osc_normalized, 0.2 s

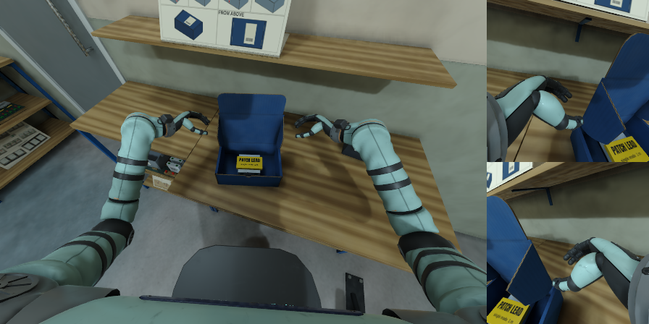R 549 -160 959, 7 82 -58, 100 -8 0, 39, tips 13 13 104, 18 65 105, 3 65 105. L 548 163 959, 8 -82 -57, -100 -9 0, 40, tips 13 -13 104, 17 -66 105, 4 -66 105. Base. Head 3 49. Camera 131 4 1363, 56 4 -83, 6 -100 -1

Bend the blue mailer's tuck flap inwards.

[0.206, -0.031, -0.129, 0.140, -0.004, 0.056, -0.39, -0.001, -0.063, 0.000, 0.000, 0.064, -0.002, 0.001, 0.068, 0.000, -0.033, -0.022, 0.278, 0.147, -0.129, -0.056, 0.08, 0.000, -0.015, 0.000, 0.000, 0.017, 0.000, 0.003, 0.015, 0.000, 0.000, 0.000, 0.000, 0.000, 0.000]
